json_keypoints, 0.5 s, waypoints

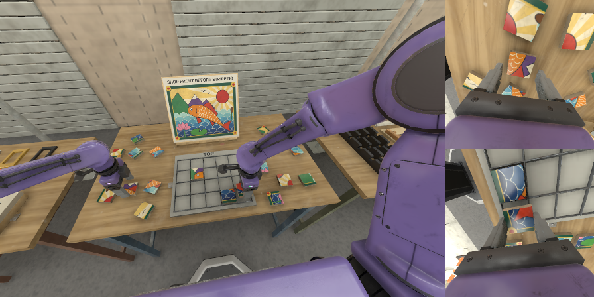R 384 -136 60, 0 0 -100, 100 1 0, 55. L 473 337 44, 0 -1 -100, 100 4 0, 70. Base. Camera 126 -9 605, 66 -10 -75, -15 -99 0
{"right": {"points": [383.8, -136.0, 180.5, 346.7, -136.9, 60.3, 421.8, -136.0, 60.6]}, "left": {"points": [473.1, 338.0, 164.3, 518.5, 338.8, 44.4, 428.4, 335.1, 44.2]}, "base": [0.0, 0.0, 0.000]}

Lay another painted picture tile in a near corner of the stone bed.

{"right": {"points": [378.8, -133.6, 170.5, 345.5, -133.5, 50.5, 411.7, -133.6, 50.4]}, "left": {"points": [473.7, 341.1, 154.3, 519.1, 341.7, 34.4, 428.9, 340.1, 34.2]}}
